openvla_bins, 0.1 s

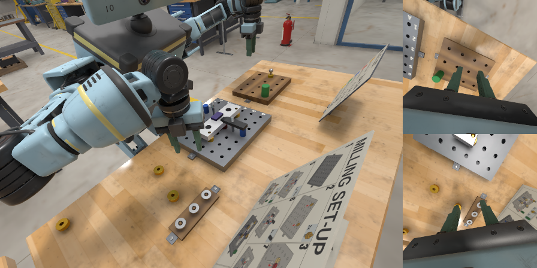R -34 33 522, 17 73 66, 98 -11 -14, 46. L 218 -364 886, 14 74 66, 49 -63 61, 34. Base. Camera 508, -15 -74 -65

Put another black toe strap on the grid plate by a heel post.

117 139 118 132 147 145 108 128 128 128 128 128 128 79 128 128 128
